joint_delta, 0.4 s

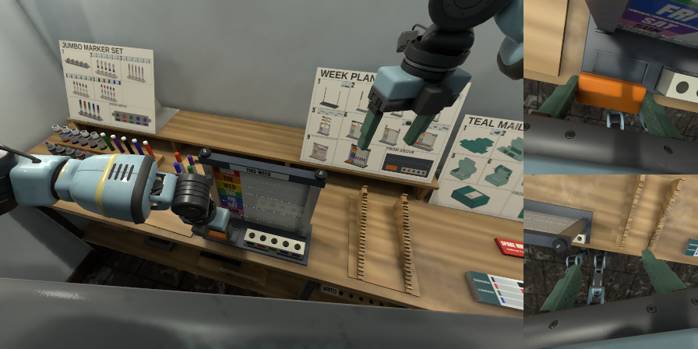R joints 121 42 -91 104 107 -99 51, 432 -200 381, 0 0 -100, 21 -98 0, 80. L joints 91 39 -109 116 61 -68 73, 392 156 73, 16 -3 -99, -19 -98 0, 79. Torso joints 503. Base. Head 4 48. Camera 111 5 627, 67 5 -74, 7 -100 0

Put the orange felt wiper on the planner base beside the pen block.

R502501501501501499501500 L472454501425494524484490 B500500500
